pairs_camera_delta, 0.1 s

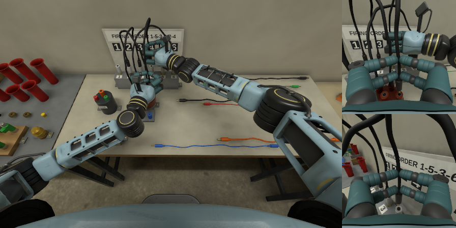R -100 -277 616, -76 -55 35, 65 -64 41, 0, tips 19 -8 109, 19 8 109, -19 9 109, -19 -9 109. L -80 -153 565, 18 -82 54, 98 15 -11, 1, tips 19 8 109, 19 -9 109, -19 -9 110, -19 9 109. Base. Head 0 57. Camera 571, 0 -54 -84

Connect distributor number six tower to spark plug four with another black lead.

R: position x=-1 y=+2 z=+3 grip=-1 thumb thumb_x=+0 thumb_y=+9 thumb_z=-7 index index_x=+0 index_y=-13 index_z=-11 middle middle_x=+0 middle_y=-13 middle_z=-11 ring ring_x=+0 ring_y=+13 ring_z=-11 | L: position x=+1 y=+1 z=+4 rotation rx=+0.0 ry=-0.2 rz=+0.1 grip=-1 thumb thumb_x=+0 thumb_y=-10 thumb_z=-8 index index_x=+0 index_y=+15 index_z=-12 middle middle_x=+0 middle_y=+15 middle_z=-13 ring ring_x=+0 ring_y=-15 ring_z=-12 | base forward=+0 left=+0 turn_left=+0.0 | head pan=-0.1 tilt=+0.0
